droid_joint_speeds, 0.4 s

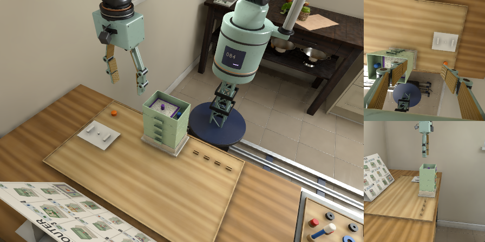R joints 15 42 92 0 47 -14, 834 -208 289, -2 1 -100, -2 -100 -1, 104. Torso joints 259. Base. Camera 1316 220 784, -63 -26 -73, -47 88 9

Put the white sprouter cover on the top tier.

[0.17, 0.33, -0.59, 0.01, 0.26, -0.20, 0.32, 0.000, 0.000, 0.000, 0.000]
